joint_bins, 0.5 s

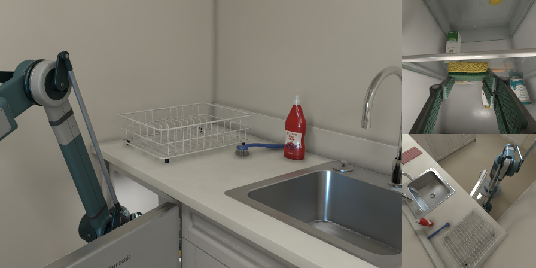R joints -26 70 159 -42 46 52, 1046 339 553, 83 -12 -54, 15 99 1, 73. Torso joints 72. Camera 127 -1011 1406, 58 78 -25, 80 -60 0

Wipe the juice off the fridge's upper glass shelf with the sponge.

125 131 119 126 131 133 112 128
